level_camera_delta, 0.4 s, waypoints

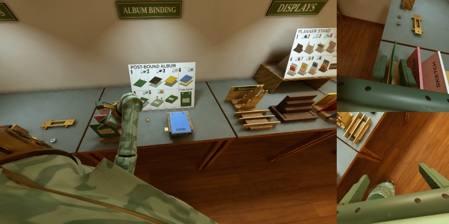R 504 170 -27, 27 90 34, 79 -1 -61, 110. L -315 440 306, -80 59 -7, -8 1 100, 28. Base. Head 26 49. Camera 591, 0 75 66, 100 0 0

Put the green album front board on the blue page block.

R500500500 L500500500501499500472 B500500500 E500500
